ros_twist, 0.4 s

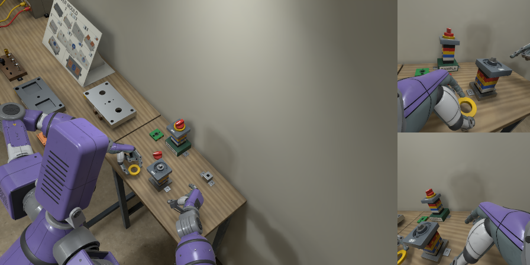R 485 -95 122, -2 72 -70, 100 2 0, 62, tips 15 -6 124, 15 99 126, 6 44 74, -10 40 66. L 435 145 45, -5 -66 -75, -100 7 0, 29, tips 15 -16 125, 15 -76 126, 7 -45 65, -10 -42 57. Base. Camera 52 -519 1310, 45 40 -80, 75 -66 9

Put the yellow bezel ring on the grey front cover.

right_twist: {linear: {x: 0.000, y: 0.000, z: 0.000}, angular: {x: 0.00, y: 0.00, z: 0.00}}
right_gripper: {position: 0.062}
right_thumb: {thumb_x: 0.000, thumb_y: 0.000, thumb_z: 0.000}
right_index: {index_x: 0.000, index_y: 0.000, index_z: 0.000}
right_middle: {middle_x: 0.000, middle_y: 0.000, middle_z: 0.000}
right_ring: {ring_x: 0.000, ring_y: 0.000, ring_z: 0.000}
left_twist: {linear: {x: 0.007, y: -0.007, z: 0.169}, angular: {x: 0.00, y: 0.00, z: -0.06}}
left_gripper: {position: 0.014}
left_thumb: {thumb_x: 0.000, thumb_y: 0.000, thumb_z: 0.000}
left_index: {index_x: 0.000, index_y: 0.000, index_z: 0.000}
left_middle: {middle_x: 0.000, middle_y: 0.000, middle_z: 0.000}
left_ring: {ring_x: 0.000, ring_y: 0.000, ring_z: 0.000}
cmd_vel: {linear: {x: 0.000, y: 0.000}, angular: {z: 0.000}}
